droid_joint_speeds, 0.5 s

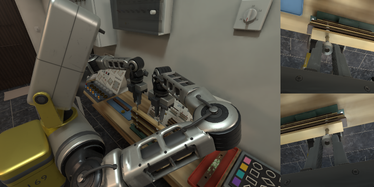R joints 119 30 -103 102 -65 87 -112, 407 -91 997, 0 1 -100, 1 -100 -1, 19. L joints 106 27 -87 101 -74 97 -104, 405 70 996, 0 -1 -100, 2 -100 1, 19. Torso joints 331. Base. Camera 22 -416 1425, 55 66 -52, 76 -65 -1

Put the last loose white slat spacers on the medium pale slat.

[-0.03, 0.00, -0.01, 0.03, -0.03, -0.03, 0.02, 0.88, -0.03, 0.00, -0.02, 0.02, -0.03, -0.03, 0.01, 0.88, 0.000, 0.000, 0.000, 0.000]
